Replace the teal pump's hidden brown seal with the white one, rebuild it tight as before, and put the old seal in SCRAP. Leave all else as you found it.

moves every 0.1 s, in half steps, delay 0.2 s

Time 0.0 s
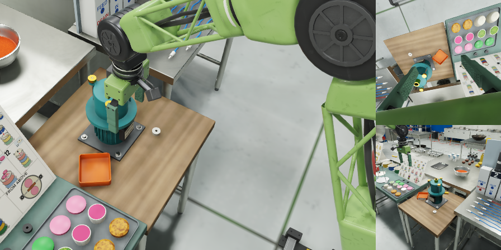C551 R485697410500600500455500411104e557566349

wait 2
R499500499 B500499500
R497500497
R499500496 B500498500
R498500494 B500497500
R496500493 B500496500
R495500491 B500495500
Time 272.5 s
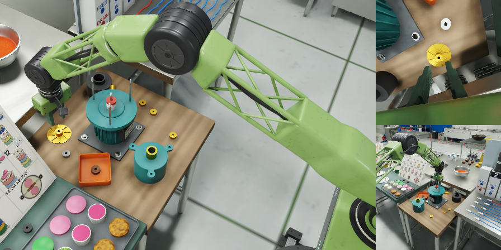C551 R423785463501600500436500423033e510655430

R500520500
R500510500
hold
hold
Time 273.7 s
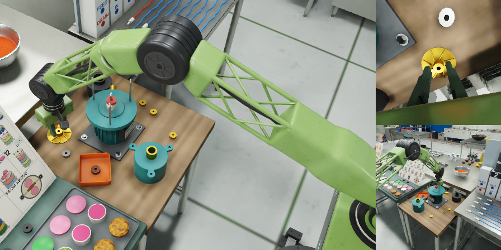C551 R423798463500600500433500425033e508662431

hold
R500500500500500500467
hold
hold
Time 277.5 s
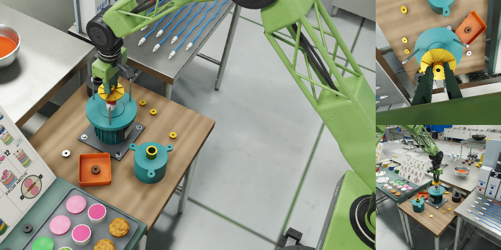C551 R468743468500600500455500411023e545603429

R500510500
R500514500
R500518500
R500516500
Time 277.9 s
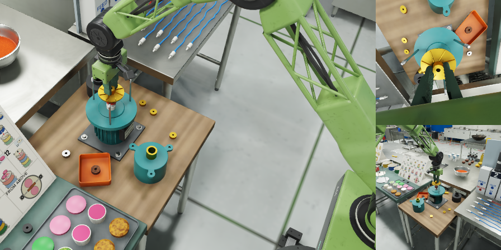C551 R468745468500600500455500411023e544604430

R500510500
R501506499
hold
hold
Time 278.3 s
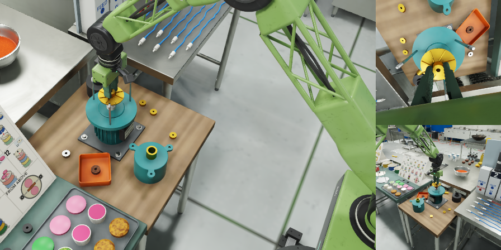C551 R468748468500600500455500411023e543605430

R500498500
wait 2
R500500500
R500502500
R500508500
R500514500
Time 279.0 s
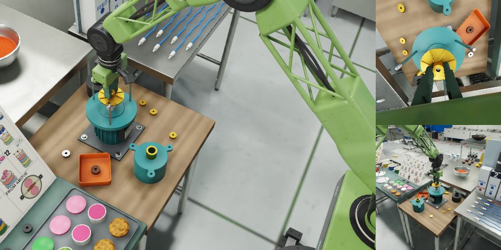C551 R468749468500600500455500411023e543605430

R500516500
R500514500
R500508500
R500504500
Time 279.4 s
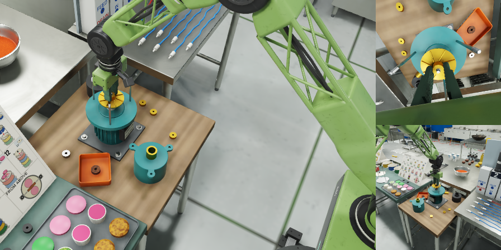C551 R468752468500600500455500411023e541607431

hold
hold
R500504500499500501510
hold
hold
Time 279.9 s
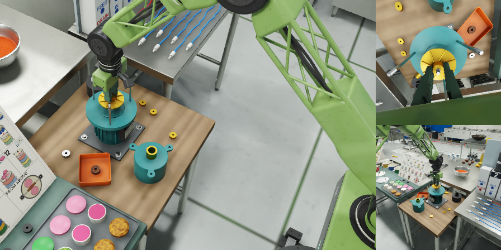C551 R468752468500600500455500411024e541607431

hold
R500484500501498499500
R500456500
R495438494500496500503
